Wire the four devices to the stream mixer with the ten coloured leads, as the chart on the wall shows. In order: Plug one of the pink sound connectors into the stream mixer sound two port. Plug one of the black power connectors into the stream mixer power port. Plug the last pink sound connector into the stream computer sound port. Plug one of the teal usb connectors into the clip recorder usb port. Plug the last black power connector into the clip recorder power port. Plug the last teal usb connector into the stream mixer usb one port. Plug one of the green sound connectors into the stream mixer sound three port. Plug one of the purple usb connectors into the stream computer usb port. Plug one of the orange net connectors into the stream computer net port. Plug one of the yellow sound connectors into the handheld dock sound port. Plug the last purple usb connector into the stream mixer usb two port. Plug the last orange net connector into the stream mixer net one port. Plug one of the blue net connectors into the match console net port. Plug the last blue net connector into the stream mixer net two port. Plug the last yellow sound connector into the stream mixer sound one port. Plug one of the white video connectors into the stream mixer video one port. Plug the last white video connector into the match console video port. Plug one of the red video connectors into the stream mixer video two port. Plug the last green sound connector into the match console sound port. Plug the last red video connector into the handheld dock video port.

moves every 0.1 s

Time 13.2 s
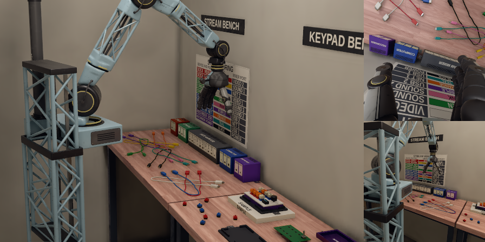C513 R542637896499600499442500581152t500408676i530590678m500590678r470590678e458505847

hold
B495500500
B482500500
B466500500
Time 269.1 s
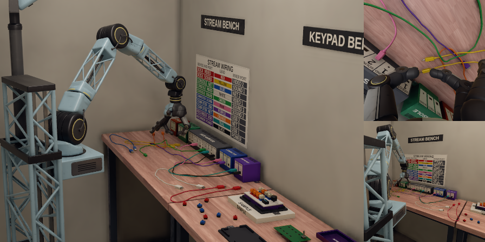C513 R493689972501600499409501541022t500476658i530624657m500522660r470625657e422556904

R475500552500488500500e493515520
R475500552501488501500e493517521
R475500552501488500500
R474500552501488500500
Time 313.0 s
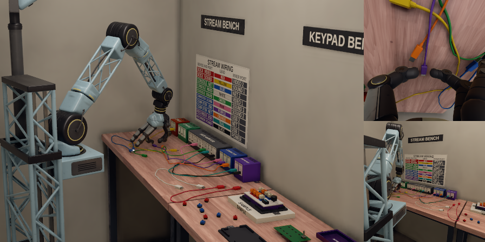C513 R468701973485598514413494451023t500476658i530625657m500522660r470624657e434552892

R500506496507504506500e526504481
R500508498504502504500e521506488
R501510499502501502500t500501500m500498500e517507494
R501508500t500504500m500495500e512506497
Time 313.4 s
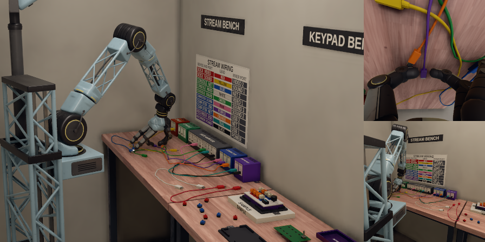C513 R468704972481596520412493453022t500476658i530625657m500522660r470624657e443554887

Re508503496
Rt500504500m500495500
Rt500503500m500495500
Rt500503500m500495500
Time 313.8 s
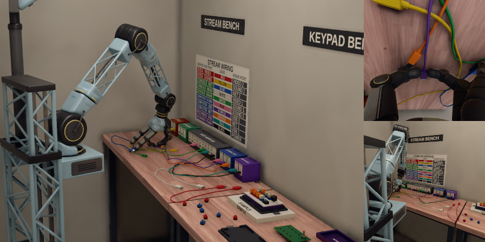C513 R468705972481596520412493453013t500480658i530625657m500516660r470624657e445555886

Rt500503500m500495500
Rt500504500m500495500
Rt500502498i500499501m500495497r500499501
Ri500496503r500497503
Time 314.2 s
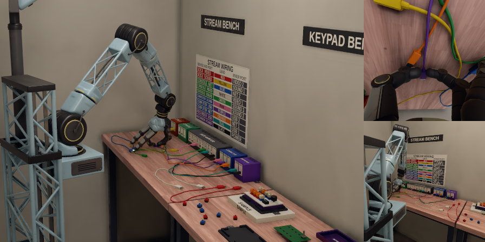C513 R468705972481596520412493453009t500481658i530624657m500513660r470624657e445555886

R500500500t500504498i500495505m500494497r500496503
R499493500i500494505m500493497r500495504e503498494
R499485500t500505498i500495504r500495504e504495488
R500477500t500505497i500496503m500492496e502492484
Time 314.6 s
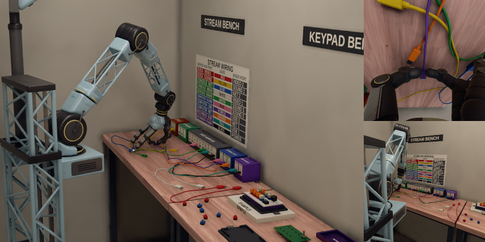C513 R468701972482596520412493453008t500481658i530618663m500513660r470618662e445554884

R501471500t500506497i500496503m500491495r500496503
R501463498500502501500i500496503m500490495r500496504
R503457495500505501500
R509458485500516500500t500507496i500497502m500489494r500496503
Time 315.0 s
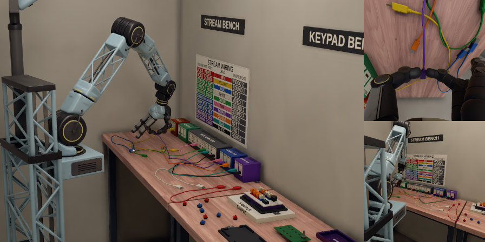C513 R469685971482596521410493458008t500481658i530614666m500513661r470615665e442547876

R516463476500527500500t500508496i500497502m500488494r500501499
R520469467500535501500m500487493r500502498
R523474465500538501500t500509495i500498502m500486492r500499500
R520480468500535500500
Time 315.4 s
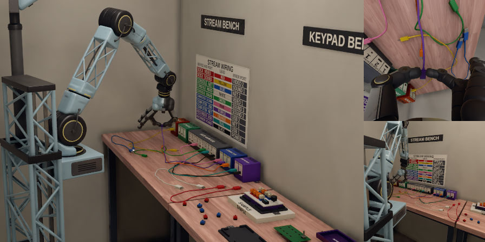C513 R478673958494596527401492507008t500481658i530612667m500513661r470614666e430536866

R517484474500529500500t500510494i500497502m500485491r500494504e473484489
R513488481499521500500i500500499m500484490r500495503
R508492488499514500500t500511494i500500499m500483490
R504496494499507500500i500498501r500497502
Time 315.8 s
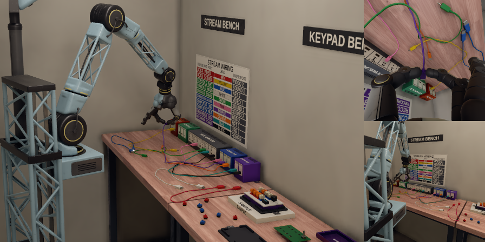C513 R482669951502596527406492534008t500482659i530610668m500513661r470608669e421531862

Rt500512493i500496502m500482489r500498502
Ri500495503m500481489r500497502
Rt500511494i500493504m500483490r500494504
R499500500500500499500t500509495i500493504m500486492r500494503
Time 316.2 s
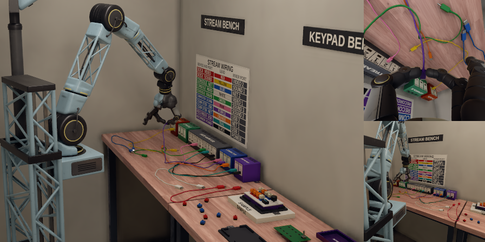C513 R482669951502596527407492535008t500482659i530604672m500513661r470604672e421531862

R500500498500501498500i500493504r500494503
R502501494500502496500i500493503r500495502
R507503482500505496500i500495503r500495502
R512505468500509497500
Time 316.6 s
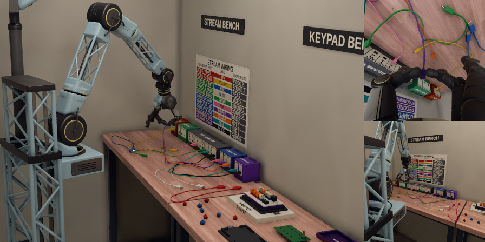C513 R484670946508596527408497540008t500482659i530596675m500513661r470597675e419530861

R517507456500512499500i500498501r500497502
R519508452500513500500
R521509450499513500500
R521509451499513500500
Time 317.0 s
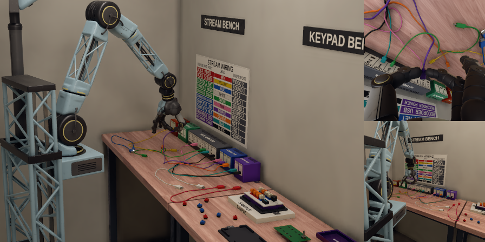C513 R492673926513596525417497556008t500482659i530595676m500513661r470595676e418528855

R522510452500514500500
R525513454500517500500r500499500
R531517461500520500500
R535522469499523500500t500511494m500483490
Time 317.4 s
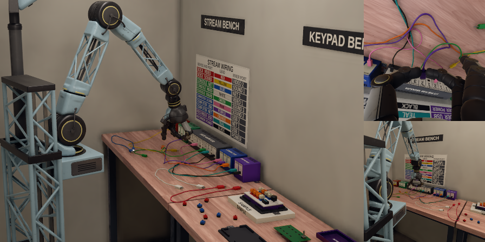C513 R501678910518596522431496572008t500482659i530595676m500513661r470594677e420528852

R540527480499524500500t500513492m500481488e522515527
R540529490499523500500t500514491m500478486
R537528499499518500500t500516490m500476484
R531525503500512499500t500518489m500473482
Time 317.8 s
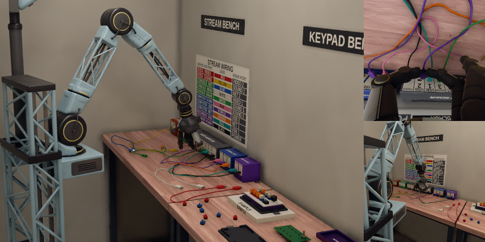C513 R519690904523596514459497591008t500482659i530595676m500513661r470594676e431535863

R523518505t500518488m500472480
R514512506
R507506504t500517489i500499500m500474482
R502502502t500514491i500497501m500479486r500497501
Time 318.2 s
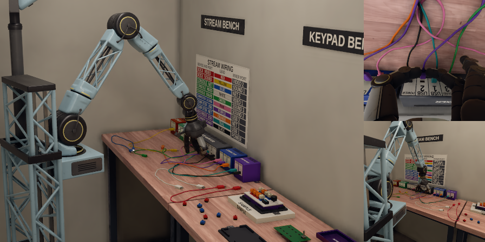C513 R525695905524596513461497592008t500482659i530594676m500513661r470594676e438540867

Rt500510493i500495502m500484490r500495502
Rt500509494i500498501m500486492r500497501
Ri500501500r500501500
hold
hold
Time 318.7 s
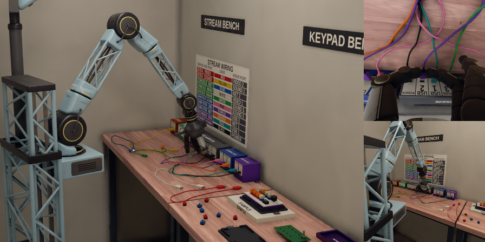C513 R524695906525596514461497592008t500482659i530593677m500513661r470593677e438540867

R503500501499501500500
R506501503498501500500i500501499r500501499
R507501504497501500500
R507501503
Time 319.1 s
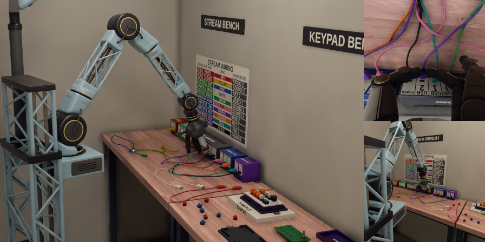C513 R526695906525596511462499592008t500482659i530593676m500513661r470593677e438542870

R505501502
R504501501
R503501501
R502501501
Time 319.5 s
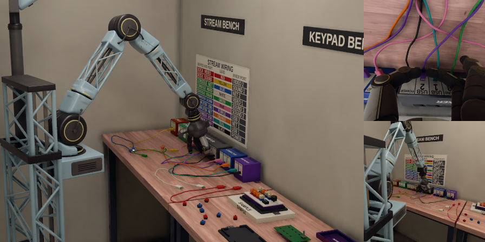C513 R528696907525596510462500592008t500482659i530594676m500513661r470594676e438543871

R503501501
R503500501
R503500501t500510494m500485491
R504500502t500512493m500482489r500501500
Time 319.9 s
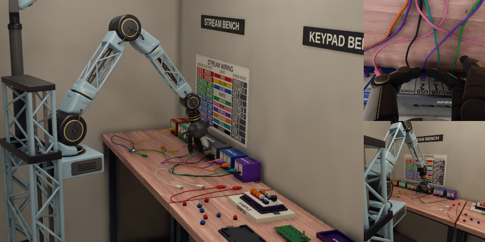C513 R529696907525596510462500593008t500482659i530594676m500513661r470594676e439543872

Rt500514492m500479487
Rt500515490m500477484
Rt500517489m500475482
Rt500518488m500472480
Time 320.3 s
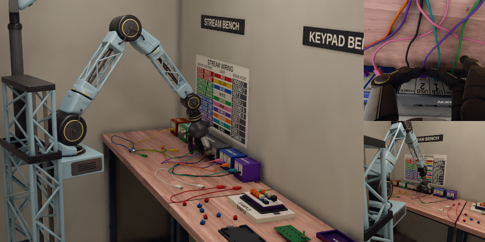C513 R529696907525596510462500592008t500482659i530594676m500513661r470595676e439543872

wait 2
R501500501499501500500
hold
R501500501498501500500
R502500501498500501500
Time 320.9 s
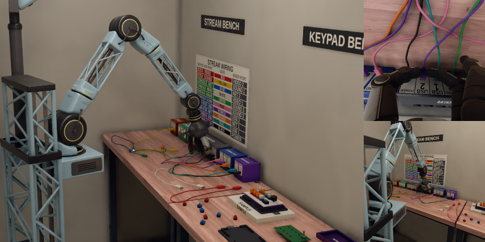C513 R529696907525596509462501592008t500482659i530594676m500513661r470595676e439544873

hold
R501500501498500500500
hold
R501500502498501500500
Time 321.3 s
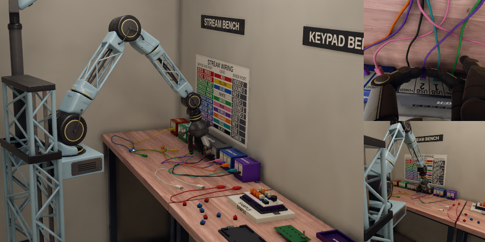C513 R529696907524597507461503592008t500481659i530594676m500512661r470595676e438544874

R502500501498501500500
R502500501498500500500
R502500501498500500500
hold
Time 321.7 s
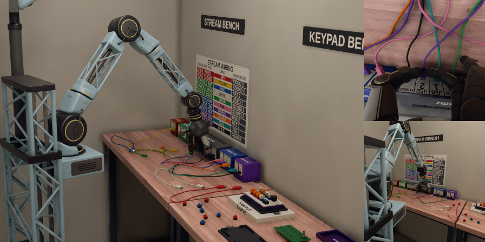C513 R529696907524597505461505592008t500481659i530594676m500512661r470596676e438545876

R501501501498500500500
R501501501498500501500
hold
hold
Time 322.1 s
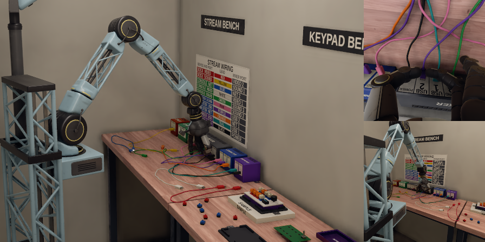C513 R529696907523597503461506592008t500481659i530594676m500512661r470596676e438545877

hold
R502500501501500500500
hold
R502500501502500501500
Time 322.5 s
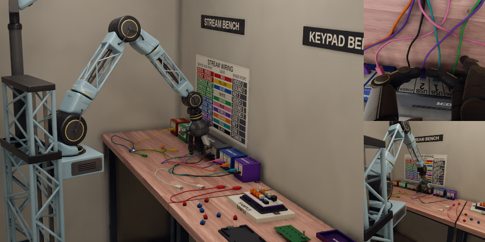C513 R529696907523597504461505592008t500481659i530594676m500512661r470595676e438545877

hold
R502500500502500501500
hold
R502500501502500500500
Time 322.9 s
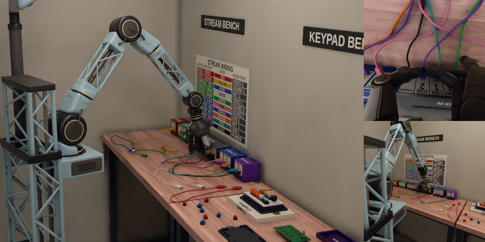C513 R529696907521598506461503592008t500481659i530594676m500512661r470595676e439545875

R502500501502500500500
R502500500502499501500
R502500500502499501500
hold
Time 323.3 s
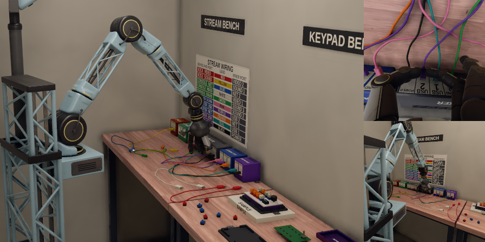C513 R529696907521597509460501592008t500482659i530594676m500513661r470595676e440544872

R502500501502500501500
hold
R502501500502500501500
hold
